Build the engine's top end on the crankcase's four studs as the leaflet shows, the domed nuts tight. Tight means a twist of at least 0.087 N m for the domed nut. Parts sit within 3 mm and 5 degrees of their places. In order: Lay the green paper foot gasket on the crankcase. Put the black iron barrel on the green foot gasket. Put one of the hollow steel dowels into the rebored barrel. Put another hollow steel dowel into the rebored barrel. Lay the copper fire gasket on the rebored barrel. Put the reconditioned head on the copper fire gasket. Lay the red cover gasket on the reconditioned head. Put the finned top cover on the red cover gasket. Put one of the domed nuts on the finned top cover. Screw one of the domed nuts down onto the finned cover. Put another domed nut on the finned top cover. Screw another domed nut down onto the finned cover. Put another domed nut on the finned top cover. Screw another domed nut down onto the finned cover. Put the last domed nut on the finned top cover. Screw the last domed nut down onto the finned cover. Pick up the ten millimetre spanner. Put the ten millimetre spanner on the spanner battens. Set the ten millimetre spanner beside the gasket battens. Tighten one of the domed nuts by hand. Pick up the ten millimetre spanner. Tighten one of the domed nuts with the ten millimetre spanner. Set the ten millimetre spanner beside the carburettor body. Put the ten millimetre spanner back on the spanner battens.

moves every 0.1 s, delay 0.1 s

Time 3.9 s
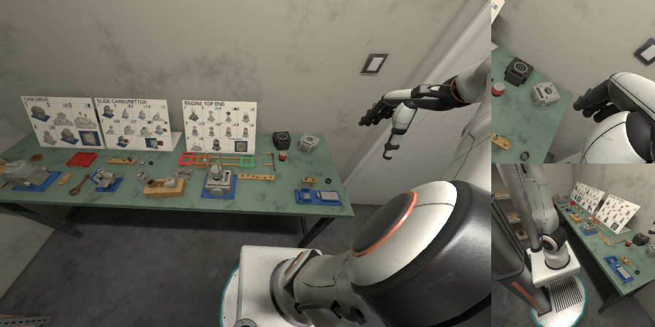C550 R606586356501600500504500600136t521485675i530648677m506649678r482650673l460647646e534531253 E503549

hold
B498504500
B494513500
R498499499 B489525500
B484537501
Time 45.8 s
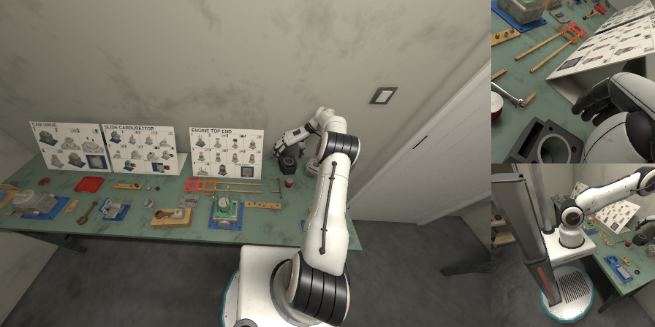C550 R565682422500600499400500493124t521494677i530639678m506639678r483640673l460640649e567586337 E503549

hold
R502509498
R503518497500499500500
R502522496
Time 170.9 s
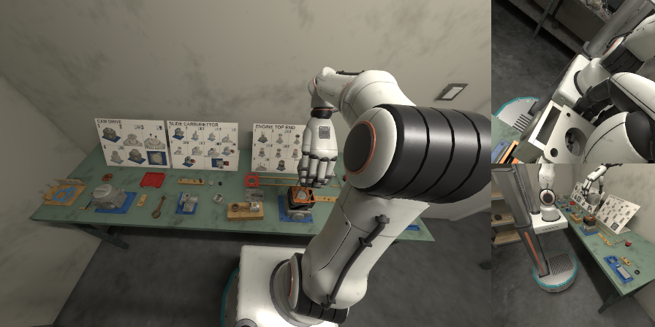C550 R565622349499600501495501400109t521502677i530633678m506632678r482628672l460646647e545534283 E503549

hold
hold
hold
R500500499
R500504499
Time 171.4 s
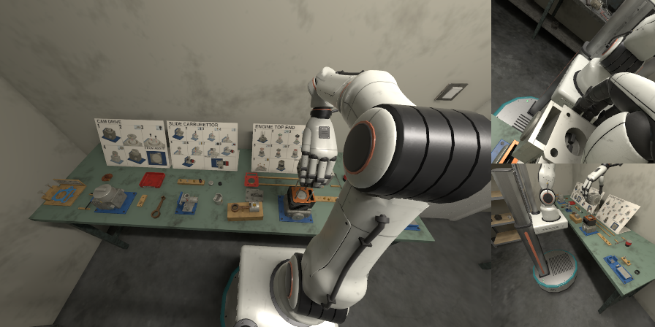C550 R564622349499600501495501400109t521502677i530633678m506632678r482628672l460646647e545534283 E503549

R499509498
R499510498
R499508499t502529500
R500504499500499501500
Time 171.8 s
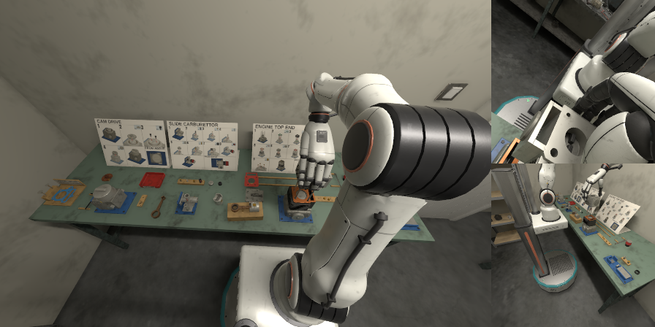C550 R564627349499600501495501400109t521502677i530633678m506632678r482628672l460646647e545534284 E503549

R500501499
R500498498500500500500
hold
hold
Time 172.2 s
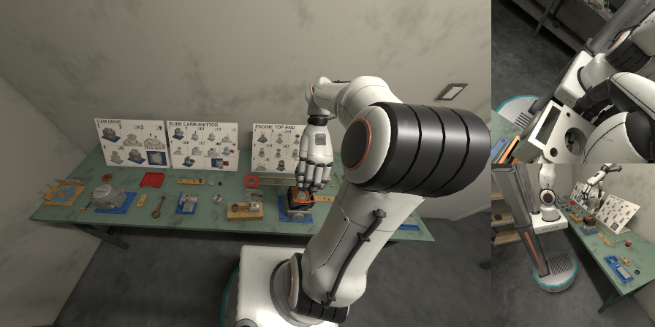C550 R564629349498600500496500400109t522502677i530633678m506632678r482628672l460646647e545534285 E503549

R501501499
R500507499499500500500
R500509499
R500507499
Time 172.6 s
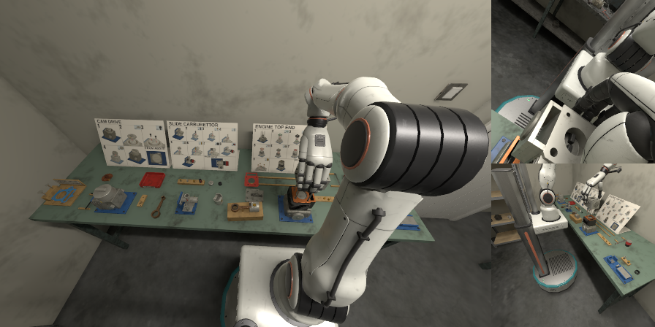C550 R564631349498600500496500400109t522502677i530633678m506632678r482628672l460646647e546535286 E503549

R500503499
R500502498
R500502498
R500502499
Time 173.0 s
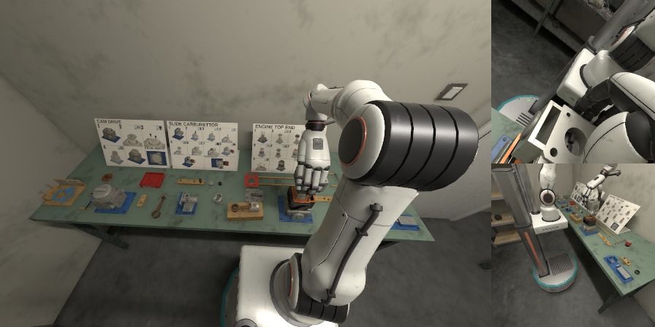C550 R564635349498600499496499400109t522502677i530633678m506632678r482628672l460646647e546535288 E503549

R500499499
Rt500529500m502490500
hold
hold
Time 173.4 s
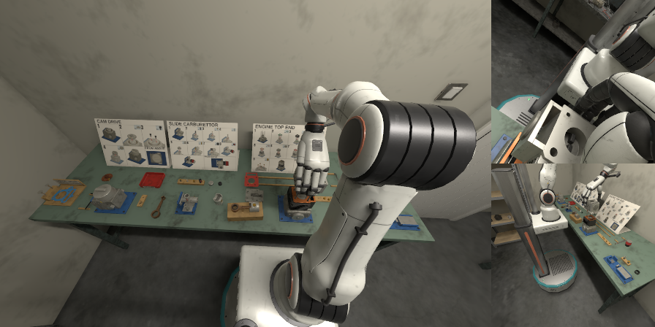C550 R564636349498600499496499400109t522502677i530633678m506632678r482628672l460646647e546535288 E503549

R501504499
R501512499
R500516498
R500515498
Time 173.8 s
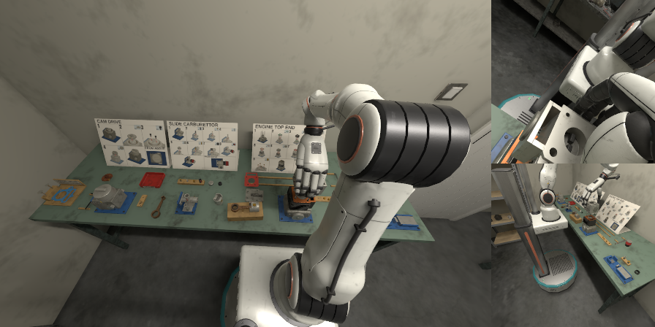C550 R564641349498600499496499400109t522502677i529633678m506632678r482628672l460646647e546536289 E503549

R500515498
R500515499
R500514499
R500512498t499529500
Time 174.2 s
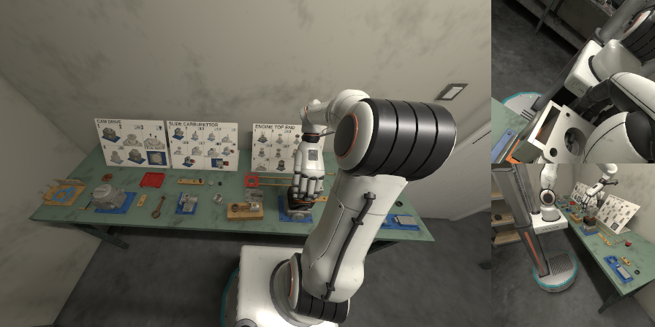C550 R564649349498600499496499400109t522502677i529633678m506632678r482628672l460646647e547537293 E503549

R500509498
R500506498
R500504498
R500503498
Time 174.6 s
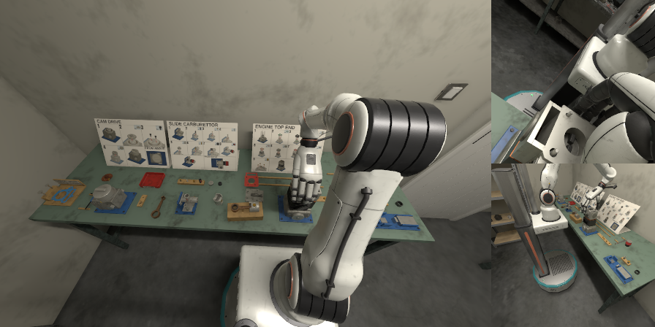C550 R564654349498600499496499400109t522502677i529633678m506632678r482628672l460646647e547538295 E503549

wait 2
R500497498500500500500
hold
R500499499t500522500i499487501m501493500
Rt500507500i500496500m500498500
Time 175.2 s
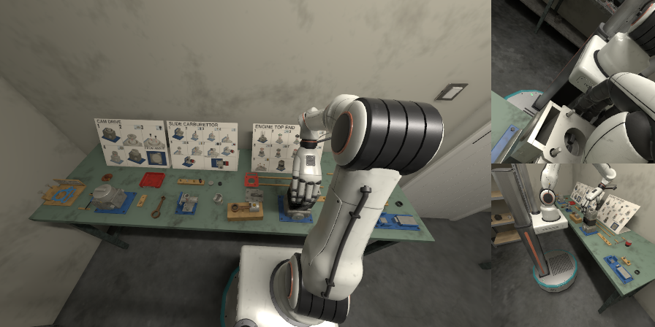C550 R564656349498600499495499400109t522502677i529633678m506632678r482628672l460646647e547539296 E503549

Rt500499500i500501500m500501500r500501500
Rt500499500i500501500r500502500
R500499498t500497500i500503500m500504500r500504500
Rt500493500i500507500m500508500r500512500l500501500
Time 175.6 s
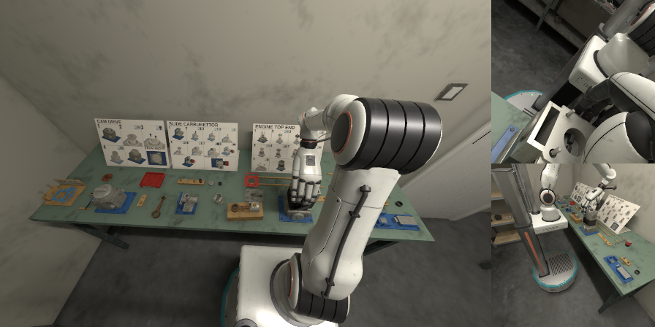C550 R564656349498600499495499400112t522500677i530634678m506633678r482628672l460646647e547539296 E503549

R500500499t500490500i500511500m500513500r500516500
Rt500488499i500511499m500513500r500517500l500501499
Rt500492499i500507499
hold
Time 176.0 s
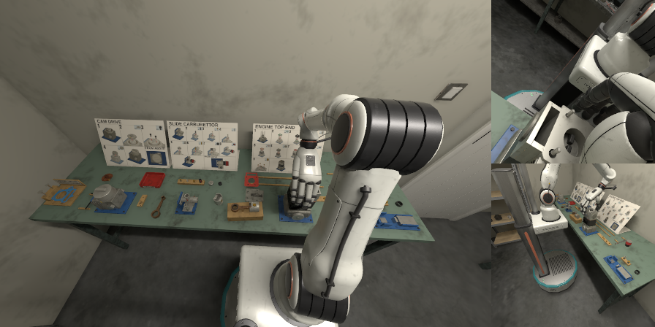C550 R564656349498600499495499400136t521489676i530646678m506645678r482645673l460644647e547539296 E503549

Rt500498500
hold
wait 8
R500498499
R500491499
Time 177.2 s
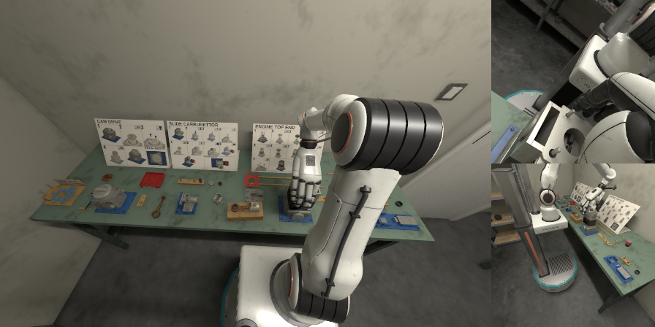C550 R564656349498600499496499400136t521484675i530647678m506649678r482650672l461642648e547539296 E503549

R500481499
R500472499
R501468499
R500472500
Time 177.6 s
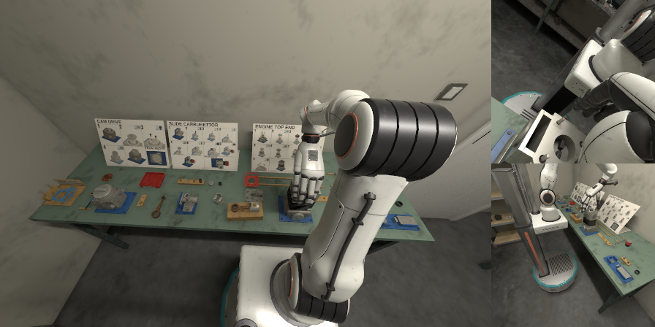C550 R564647349498600500496499400136t521484675i530647678m506649678r482650672l461642648e547537293 E503549

R500479500
R500489499
hold
hold
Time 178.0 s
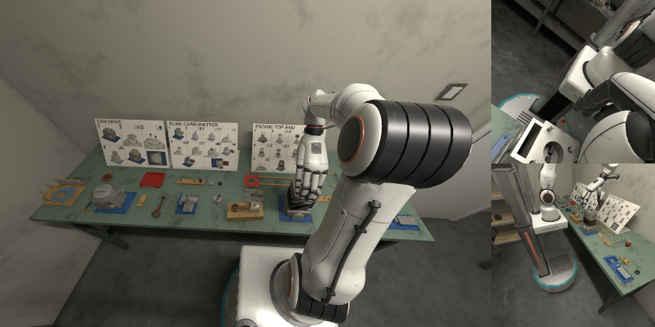C550 R564639349498600500496499400136t521484675i530647678m506649678r482650672l461642648e546536289 E503549

hold
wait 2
Rm500499500
Ri498502499m499475498r500488502l499503499
Ri495502499m500437479r500448494l502475507
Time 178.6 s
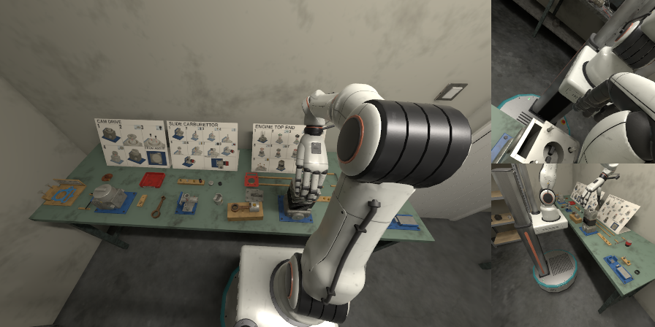C550 R564639349498600499496499400136t521484675i530647678m506648678r482649673l461642648e546536289 E503549

Ri493502499m502420444r503412458l508430494
Ri494503498m503443434r504425429l510413457
Rm503476450r504462431l507442432
Rl503481448
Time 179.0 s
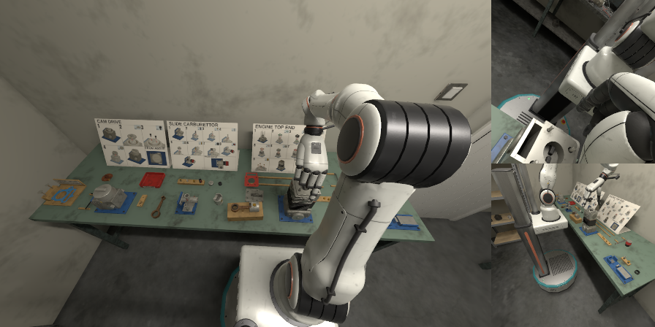C550 R564639349498600499495499400100t522484675i522648676m508564618r485558618l469559626e546536289 E503549

Rm501499494l500503477
Rr500500497l500502494
Rr500501498l500501496
hold
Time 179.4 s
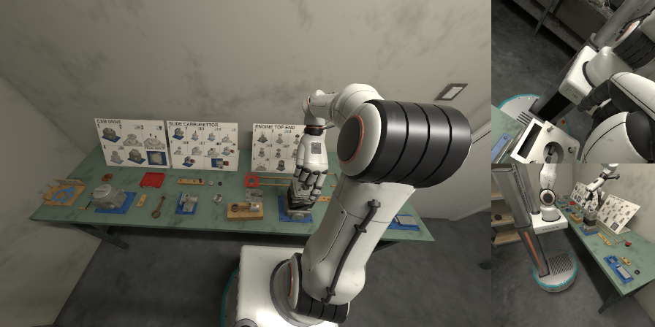C550 R564640349498600499495499400100t521484675i522649676m509562606r486557595l469556587e546536289 E503549

Rr500500499l501500498
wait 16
R498499510500491499500t500512502i500487502
R494498523501480497500t500517502i500481502
R486497536501469496500t500517501i500482501
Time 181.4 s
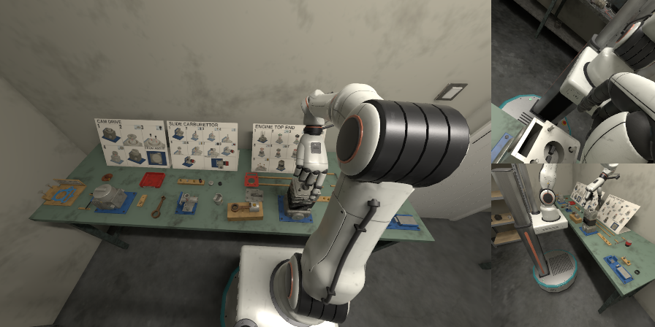C550 R564639351499600499501499400096t521486675i522646676m509562606r486557594l470556585e545536291 E503549

R479497543500461496500t500511500i500486500
R472497545500459497500t500511499i500487500
R466498544500460498500t500513500i500486501
R460500540500461498500t500513500i500486494
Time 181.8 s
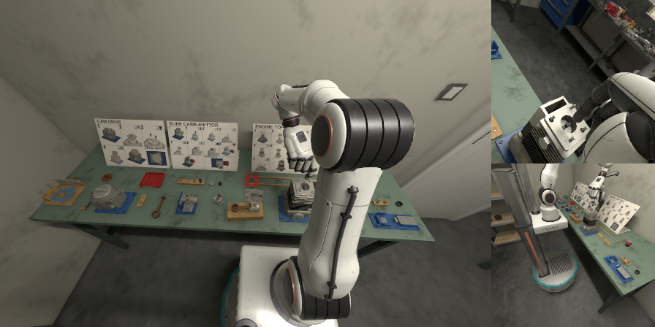C550 R556638368504600499551498414066t522506677i522623678m509562606r486557594l470556585e539539298 E503549

R457504536500463499500t500511498i500488488
R456513529500466499500t500510492i502488480
R457523524500469500500t500510486i502490485
R459532518500473501500t500507486i502490491
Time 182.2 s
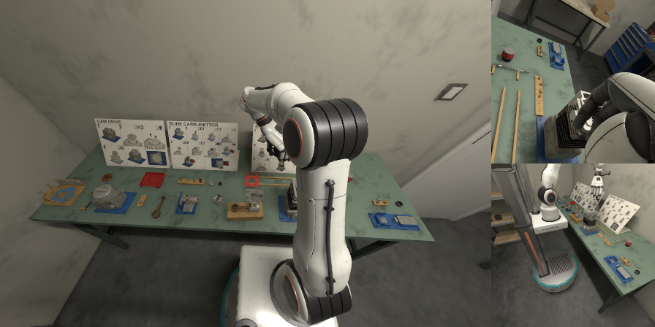C550 R538641384507600500588494454041t522521674i522605665m509562606r486557594l470556585e529543302 E503549

R463538513500477501500i500497497
R467544509500481501500t501507491i500497499
R473548506500484501500t502511494i500497500
R483552503500490502500t500504501i501495499m500500498r500500499l500500499
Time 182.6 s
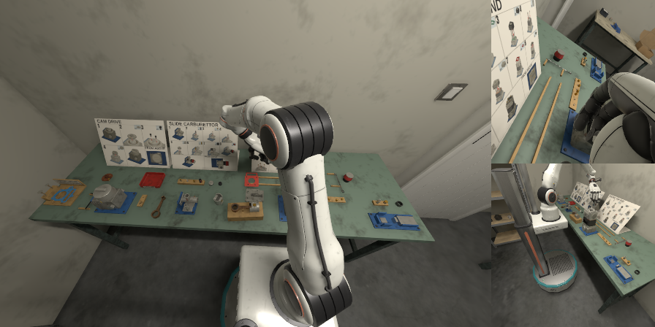C550 R521657390507600499599493487029t522530659i524597656m509562606r486557594l470556585e520547307 E503549

R492554500501495502500t500497500i500498500m500500499r499500500l500499500
R498554499t500499498
R500551498t501501496r500500501
R501540498
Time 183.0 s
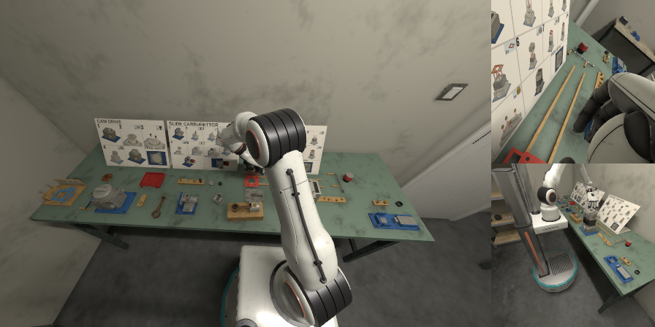C550 R516681392507600499600493497024t523533657i524593656m509562605r486557593l470555585e514556315 E503549

R502528498t501504499i500498499l500501500
R502513498t501509498i501493498m500500497r500501497l500501497
Rt501503500i500501500m499500501r500501500l500501500
hold
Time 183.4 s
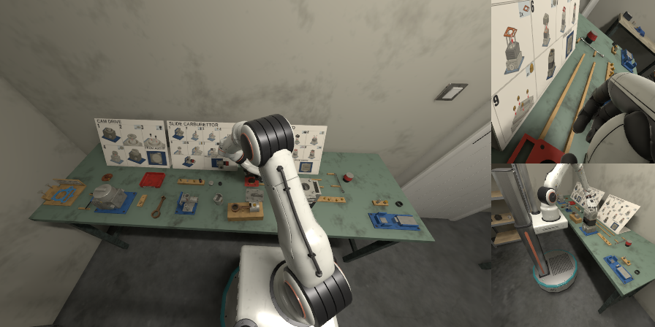C550 R516694391507600500600493497017t524539654i525592655m509562604r486557594l469556584e512561320 E503549

R501499499t500498501i499504501r500500502
hold
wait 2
R501499500
hold
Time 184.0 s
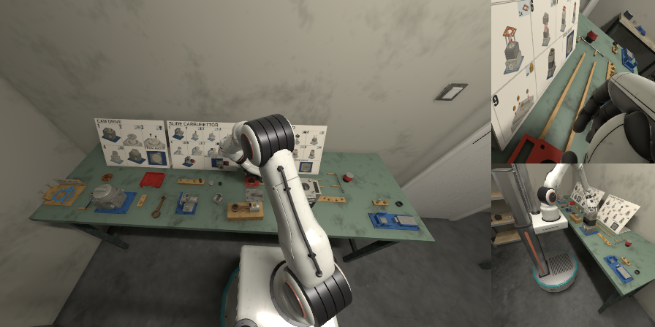C550 R516694391506600500600494497017t524540654i524594656m508562606r486557594l469556585e512561320 E503549

hold
hold
R500509499500499500500
R500520498
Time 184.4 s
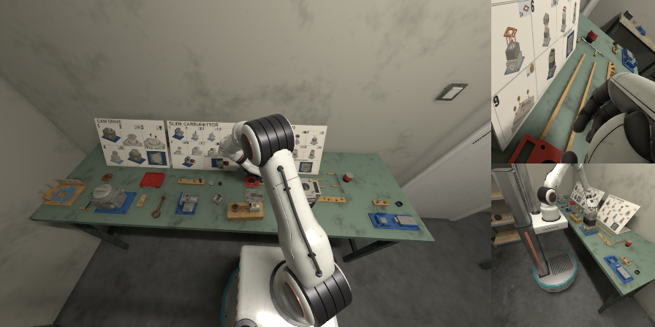C550 R516694392506600500600494497017t524540654i524594656m508562606r486557594l469556585e512561320 E503549

R500523498
R501519499
R501515499
R501513499
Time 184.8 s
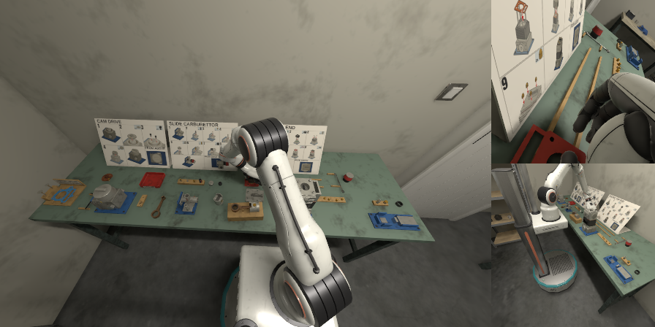C550 R516703392506600500600494498017t524540654i524594656m508562606r486557594l469556585e510566323 E503549

R500507499
hold
R501499499
hold
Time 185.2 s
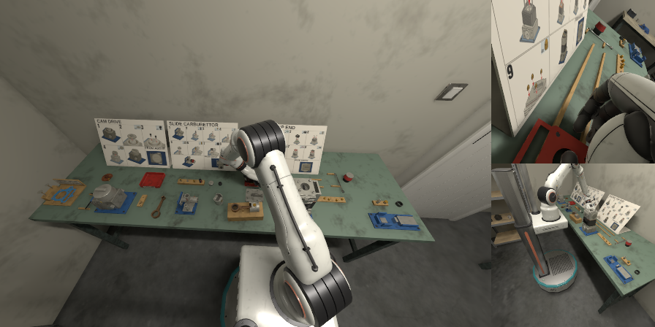C550 R516707392506600500600494498017t524540654i524594656m508562606r486557594l469556585e509568325 E503549

Rt500505500i500498500
Rt500507500i500495500
hold
Rt500503500i501495500
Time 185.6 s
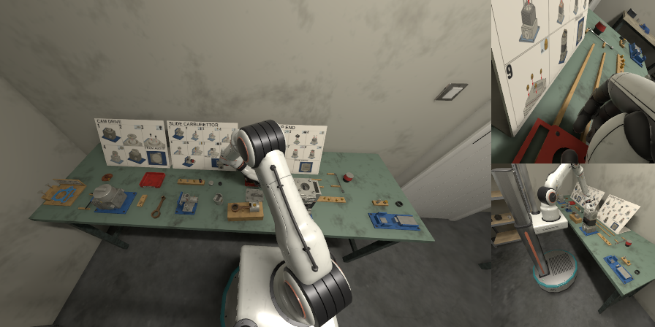C550 R516707392506600500600494498013t524543654i524593656m508562606r486557594l469556585e510568325 E503549

Ri501495500
Ri501495500
Rt500502500i499500500
Rt500503500i499501500
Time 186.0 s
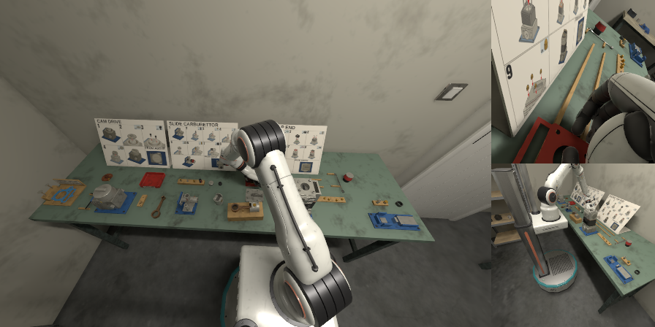C550 R516707392506600500600494498008t524546655i525588657m508562605r486557594l469556585e510568325 E503549

Rt500503500
Rt500503500
Rt500503500
Rt500503500
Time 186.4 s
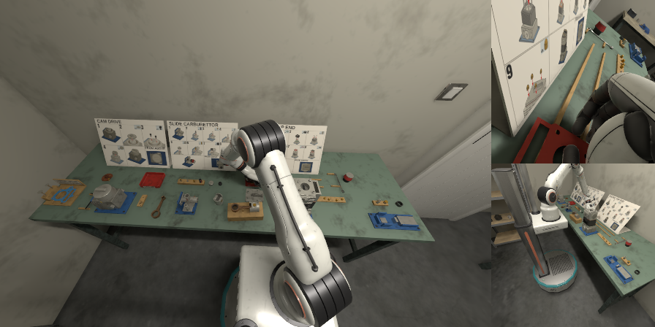C550 R516707392506600500600494498005t524549655i525589657m508562606r486557594l469556585e510568325 E503549

Rt500503500
Rt500503500
Rt500499500
Rt500499499i500497499m500500499r500500499l501500499
Rt501501498i501495498m500499495r500500496l501500496
hold
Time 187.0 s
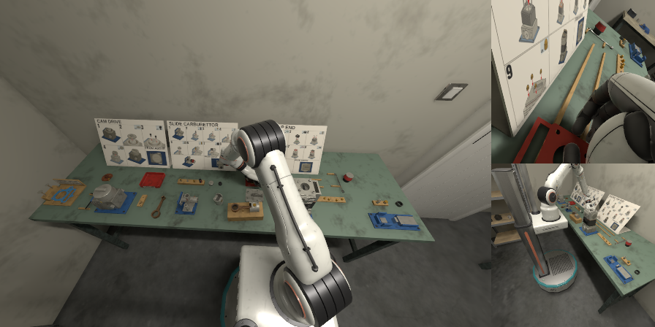C550 R516707392506600500600494498003t524551655i525588657m508562606r486557594l470556585e510568325 E503549

Rm500500495r500500496l501501496
Rm500500495r500500496l501501496
Rr500500496
Rt500502500m500500496r500501496l500500497
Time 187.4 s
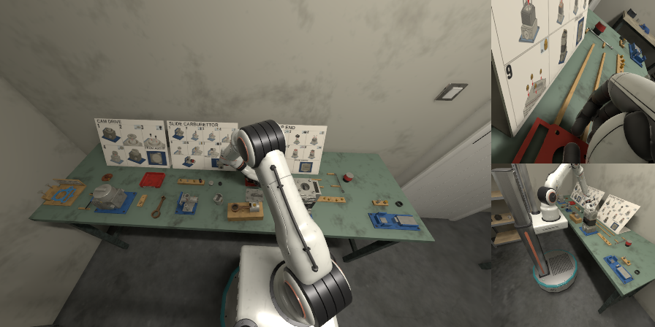C550 R516707392506600500600494498002t525551653i525586656m509562599r486557589l470557580e510568325 E503549

R500498499m501500496r499501496l500501497
R501497499
R501496499m500501497r499501497l500501497
R501496499
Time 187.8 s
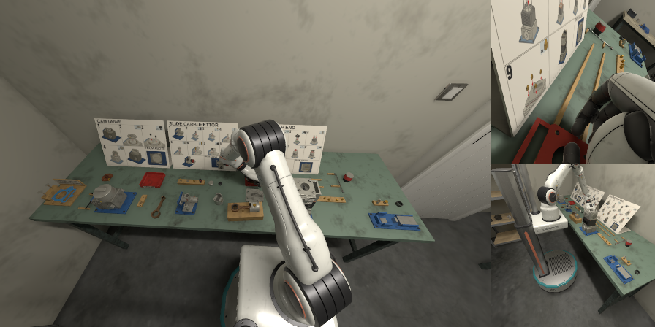C550 R516706391506600500600494498001t525551654i525586656m509561594r486558584l470558576e510568324 E503549

R501494499
R501491499t500502499m500501499r500502499
R501490499
R501491499
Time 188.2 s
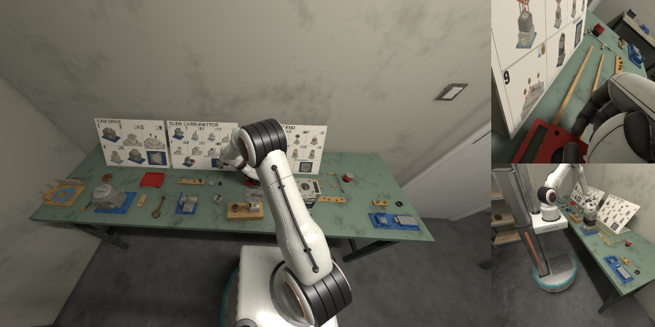C550 R516704391506600500600494498002t525551654i525586656m509563592r486559582l469558574e510567323 E503549

hold
hold
hold
R501490499
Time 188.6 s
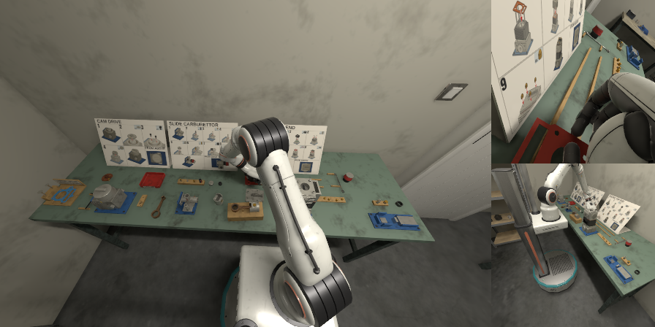C550 R516702392506600500600494498002t525552654i525586656m509563592r486560582l469558574e511565323 E503549

R502480498500501500500
R505470495500504500500
R508462491500508500500
R512454487500512501500
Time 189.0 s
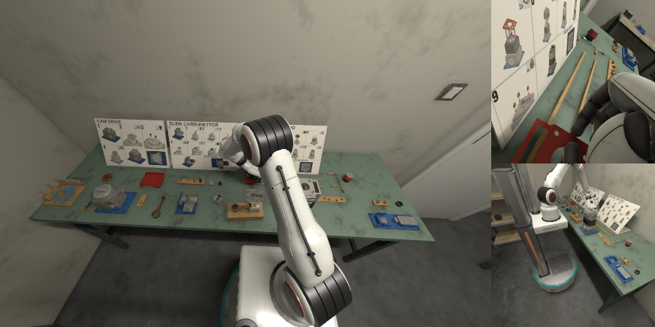C550 R517694391506600500600494495002t525552654i525586656m509563592r486560582l469558574e512561320 E503549

R516450484499515501500
R520450481499517500500
R521451479499520500500
R523452476499522500500
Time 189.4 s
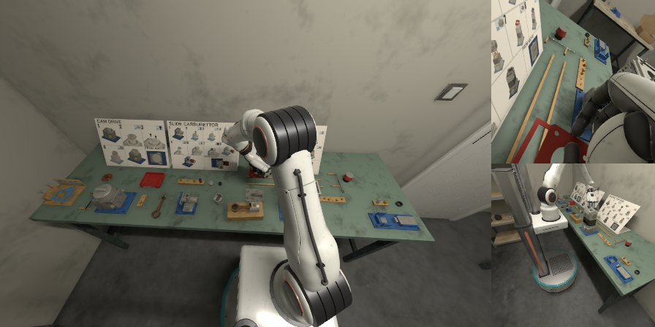C550 R523674384505600499597495475002t525552654i525586656m509563592r486560582l469558574e519551311 E503549

R524454475499523500500
R526456473499525500500
R528458471499526500500
R530462468499529500500
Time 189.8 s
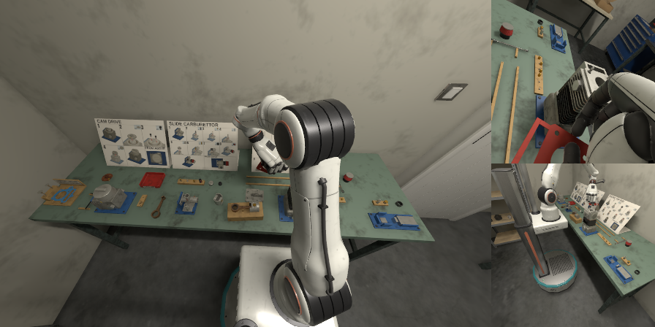C550 R533654374503600499583497444002t525552654i525586656m509563592r486560582l469558574e528543302 E503549

R531466466499531500500
R533473465499532500500
R533480465499532501500
R534490464499532500500
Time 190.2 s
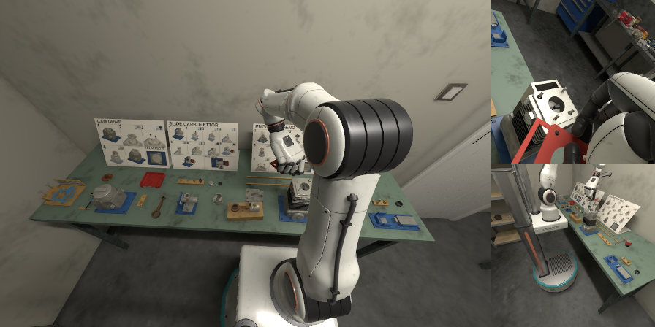C550 R546639360500600499551499414002t525552654i525586656m509563592r486560582l469558574e537537292 E503549

R533499465499531500500
R528511470499527500500
R522518476499522500500
R514519483499514499500
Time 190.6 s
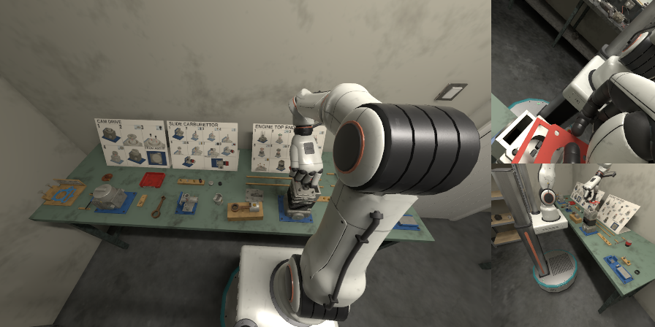C550 R559639347498600500509500400002t525552654i525586656m509563592r486560582l469558574e543534285 E503549

R508515490500508499500
R504509495
hold
hold
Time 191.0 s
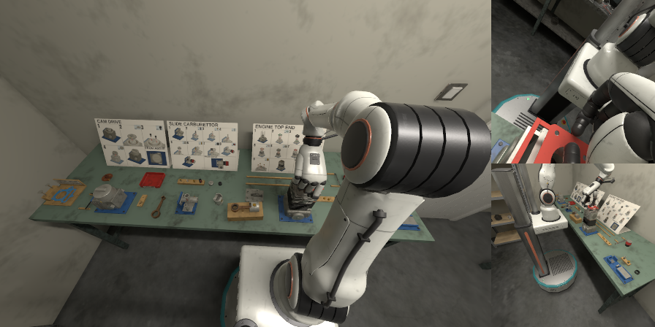C550 R563646342499600500494500400002t525552654i525586656m509563592r486560582l469558574e545534285 E503549

hold
hold
R500502499501500501500
R500504499503501501500
R500505499503501501500
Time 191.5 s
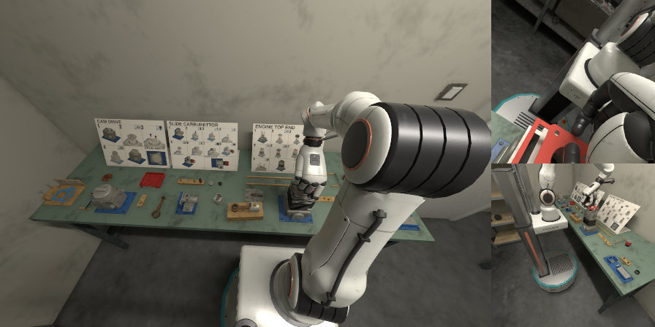C550 R563646342498600501494501400002t525552654i525586656m509563592r486560582l469558574e546534285 E503549

R500504499503501501500
hold
hold
hold
